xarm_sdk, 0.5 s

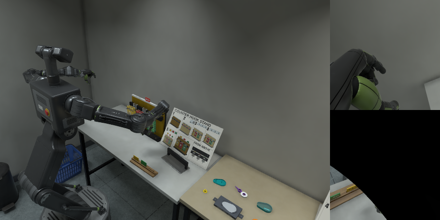R 400 -366 956, -22 -15 -96, -59 81 1, 20, tips 15 30 124, 23 65 125, 6 65 125, -10 40 66, -22 39 59. L 474 327 1123, 50 7 -86, -86 -12 -50, 38, tips 15 -10 124, 15 -83 126, 6 -44 74, -10 -41 66, -21 -39 59. Base. Camera -524 -1249 1829, 69 55 -47, 64 -77 5
right.set_servo_cartesian([399.8, -365.8, 956.5, 179.3, -15.4, -143.8])
right.set_gripper_position(180)
right.move_thumb(14.7, 29.5, 124.0)
right.move_index(23.2, 64.8, 125.2)
right.move_middle(6.4, 64.9, 124.9)
right.move_ring(-10.3, 40.2, 65.7)
right.move_little(-21.7, 38.9, 59.3)
left.set_servo_cartesian([474.2, 326.9, 1122.5, -149.8, -0.1, -81.9])
left.set_gripper_position(337)
left.move_thumb(14.6, -10.4, 124.3)
left.move_index(14.8, -83.3, 125.6)
left.move_middle(6.3, -43.7, 74.3)
left.move_ring(-10.1, -40.5, 66.4)
left.move_little(-21.1, -38.9, 59.3)
base.move(0.0, 0.0, 0.0)

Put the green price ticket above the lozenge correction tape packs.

right.set_servo_cartesian([336.0, -410.3, 895.9, 178.5, -13.6, -111.6])
right.set_gripper_position(181)
right.move_thumb(14.8, 29.3, 124.0)
right.move_index(23.2, 64.9, 125.2)
right.move_middle(6.4, 65.0, 124.9)
right.move_ring(-10.4, 40.2, 65.3)
right.move_little(-21.4, 38.8, 59.3)
left.set_servo_cartesian([474.1, 327.2, 1123.0, -149.8, -0.1, -81.9])
left.set_gripper_position(336)
left.move_thumb(14.5, -10.5, 124.3)
left.move_index(14.8, -83.2, 125.6)
left.move_middle(6.3, -43.8, 74.1)
left.move_ring(-10.1, -40.6, 66.1)
left.move_little(-20.5, -38.9, 58.5)
